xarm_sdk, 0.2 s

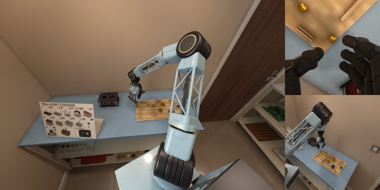R 673 -116 1007, -1 -1 -100, -31 95 0, 34, tips 0 -30 176, 30 27 178, 0 27 178, -30 27 178. Base. Camera 12 165 1758, 63 -33 -70, -46 -89 0
arm.set_servo_cartesian([672.8, -116.1, 1006.6, -179.7, -0.8, -161.8])
arm.set_gripper_position(187)
arm.move_thumb(0.0, -29.8, 176.3)
arm.move_index(30.3, 26.9, 177.8)
arm.move_middle(0.0, 27.1, 177.7)
arm.move_ring(-30.3, 26.8, 177.8)
base.move(0.0, 0.0, 0.0)

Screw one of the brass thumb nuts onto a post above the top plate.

arm.set_servo_cartesian([673.3, -116.4, 995.3, -179.7, -0.8, -160.8])
arm.set_gripper_position(189)
arm.move_thumb(0.0, -29.6, 176.4)
arm.move_index(30.3, 27.1, 177.8)
arm.move_middle(0.0, 27.6, 177.8)
arm.move_ring(-30.3, 27.2, 177.8)
base.move(0.1, 0.0, 0.0)
